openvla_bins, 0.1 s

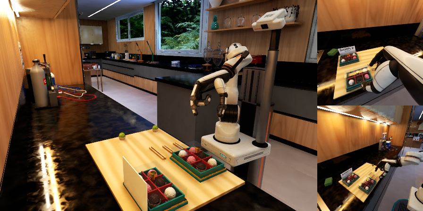R 188 24 783, -9 94 -32, -99 -7 9, 45, tips 21 20 176, 21 112 178, 9 62 105, -14 57 93, -31 57 83. Camera 425, 0 -96 -27

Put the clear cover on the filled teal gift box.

129 127 129 128 128 128 86 128 128 128 128 128 128 128 128 128 128 128 128 128 128 128
